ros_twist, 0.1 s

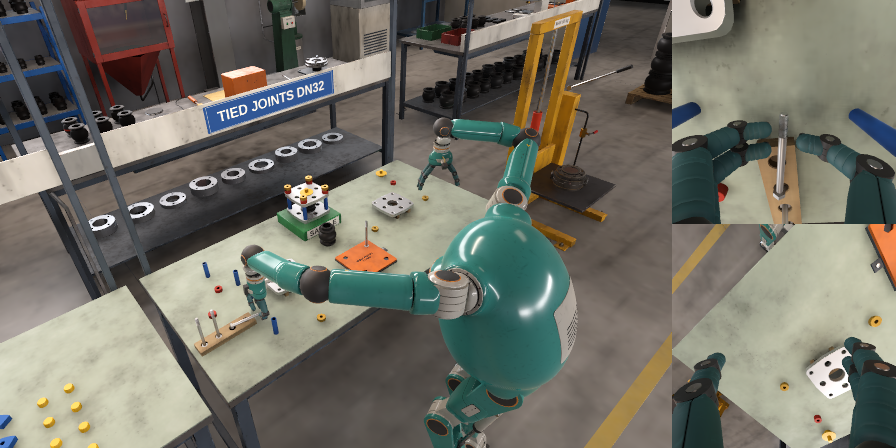R 368 -409 213, 0 -1 -100, 78 62 -1, 126, tips 0 -75 146, 12 74 147, -12 74 147. L 637 366 29, 3 6 -100, -92 40 -1, 24, tips 0 21 130, 12 -20 131, -12 -20 131. Base. Camera -225 1057 1111, 49 -66 -57, -82 -57 -5

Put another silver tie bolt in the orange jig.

right_twist: {linear: {x: 0.000, y: 0.000, z: 0.000}, angular: {x: 0.00, y: 0.00, z: 0.00}}
right_gripper: {position: 0.126}
right_thumb: {thumb_x: 0.000, thumb_y: 0.000, thumb_z: 0.000}
right_index: {index_x: 0.000, index_y: 0.000, index_z: 0.000}
right_middle: {middle_x: 0.000, middle_y: 0.000, middle_z: 0.000}
left_twist: {linear: {x: -0.001, y: -0.001, z: -0.044}, angular: {x: 0.00, y: 0.00, z: 0.00}}
left_gripper: {position: 0.023}
left_thumb: {thumb_x: 0.000, thumb_y: 0.000, thumb_z: 0.000}
left_index: {index_x: 0.000, index_y: 0.000, index_z: 0.000}
left_middle: {middle_x: 0.000, middle_y: 0.000, middle_z: 0.000}
cmd_vel: {linear: {x: 0.000, y: 0.000}, angular: {z: 0.00}}
